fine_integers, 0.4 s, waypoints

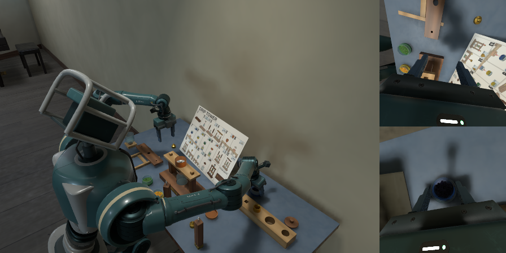R 677 -185 26, 35 -1 -94, 0 -100 1, 60. L 466 268 188, 0 0 -100, 100 -1 0, 71. Base. Camera -98 -717 924, 51 69 -51, 80 -60 -3
67748,-18507,2605,30785,-27,5522,6036,46596,26786,18814,22325,22090,40,7050,0,0,0

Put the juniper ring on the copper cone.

67740,-18493,2620,30788,-31,5525,4493,46593,26791,18817,22318,22094,42,7050,-15,-5,1
